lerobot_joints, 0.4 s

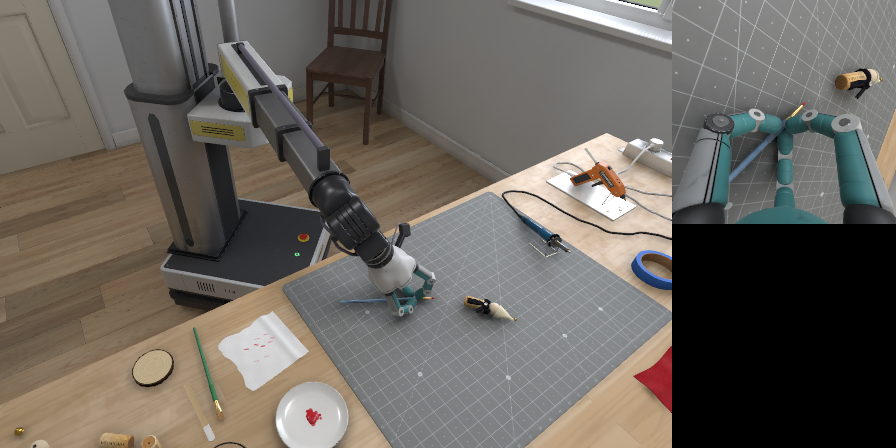R joints 54 165 165 32 -78 -10, 636 -587 759, 54 13 -83, 60 -75 27, 7, tips 0 -12 133, 9 6 133, -9 7 133. Torso joints 482. Camera 582 -1155 1437, -15 74 -66, 98 21 2
{"j1.pos": 53.8, "j2.pos": 164.5, "j3.pos": 164.5, "j4.pos": 31.5, "j5.pos": -77.8, "j6.pos": -10.1, "grip.pos": 5, "thumb_x.pos": 0.0, "thumb_y.pos": -12.0, "thumb_z.pos": 132.5, "index_x.pos": 8.9, "index_y.pos": 5.5, "index_z.pos": 132.9, "middle_x.pos": -9.2, "middle_y.pos": 7.1, "middle_z.pos": 132.8, "t1.pos": 482.2}

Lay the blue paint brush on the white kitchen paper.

{"j1.pos": 53.7, "j2.pos": 165.0, "j3.pos": 165.0, "j4.pos": 31.7, "j5.pos": -77.2, "j6.pos": -10.4, "grip.pos": 0, "thumb_x.pos": 0.0, "thumb_y.pos": -8.7, "thumb_z.pos": 130.9, "index_x.pos": 3.4, "index_y.pos": 2.2, "index_z.pos": 130.2, "middle_x.pos": -5.5, "middle_y.pos": 3.1, "middle_z.pos": 129.6, "t1.pos": 481.6}
